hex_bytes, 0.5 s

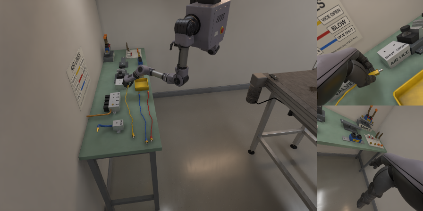R 150 738 1923, 0 100 0, -80 0 61, 96, tips 15 -12 123, 26 105 124, 5 106 125, -11 40 66, -27 38 59. L -288 827 1378, -21 97 14, 98 22 -2, 9, tips 15 -34 124, 21 -57 126, 5 -58 125, -12 -43 55, -28 -40 51. Base. Camera 904, -2 60 80, 100 4 0

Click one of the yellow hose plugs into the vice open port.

8008008008008008000008008008008008008008008008008008008008008008008DA7C069AA71734BE1FFF8018017F5800800800800800800800800800800800800800800800
